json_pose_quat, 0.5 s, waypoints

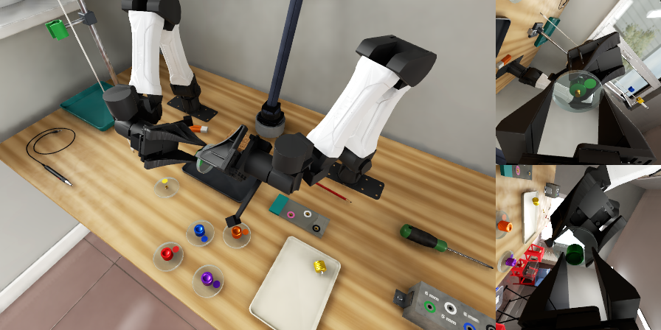R 338 -1 190, 1 100 1, -46 0 89, 40. L 345 28 184, -2 -100 0, 48 -1 88, 69. Camera 618 312 634, -53 -35 -77, -54 84 -1
{"right": {"position": [0.338, -0.001, 0.190], "rotation": [0.174, -0.164, 0.684, 0.689], "gripper": 0.040}, "left": {"position": [0.345, 0.028, 0.184], "rotation": [0.684, 0.685, 0.170, -0.182], "gripper": 0.069}}

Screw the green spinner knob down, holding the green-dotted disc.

{"right": {"position": [0.342, -0.002, 0.187], "rotation": [0.511, -0.499, 0.495, 0.495]}, "left": {"position": [0.338, 0.028, 0.181], "rotation": [0.493, 0.490, 0.504, -0.513], "gripper": 0.059}}
